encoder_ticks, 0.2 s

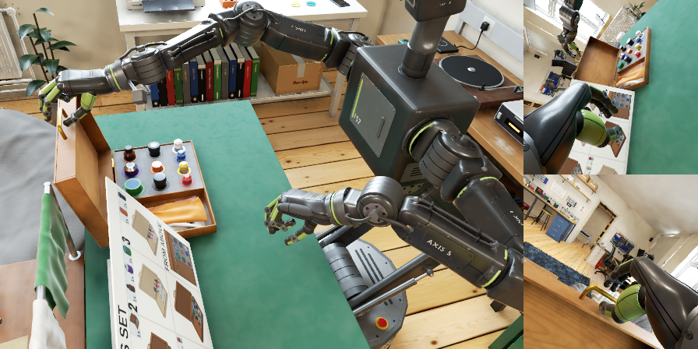R joints 108 13 -117 50 49 -32 76, 802 -116 1062, 61 2 -79, 79 0 61, 25, tips 15 27 124, 24 67 126, 6 67 125, -10 40 66, -21 39 60. L joints 101 86 -86 132 92 -49 -13, 407 243 985, 37 0 -93, -52 83 -21, 21, tips 15 -29 125, 24 -64 125, 6 -65 125, -10 -40 66, -22 -39 60. Torso joints 326. Base. Camera 650 708 1635, -27 -67 -69, -95 30 8
3279,2197,711,2619,2610,1688,2909,25,15,27,124,24,67,126,6,67,125,-10,40,66,-21,39,60,3198,3028,1067,3554,3098,1491,1903,21,15,-29,125,24,-64,125,6,-65,125,-10,-40,66,-22,-39,60,326,0,0,2048

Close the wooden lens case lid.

3279,2197,711,2619,2608,1688,2911,23,15,30,124,24,64,126,6,64,125,-10,40,66,-21,39,60,3198,3028,1067,3554,3098,1491,1903,21,15,-29,125,24,-65,125,6,-65,125,-10,-40,66,-21,-39,60,326,0,0,2048
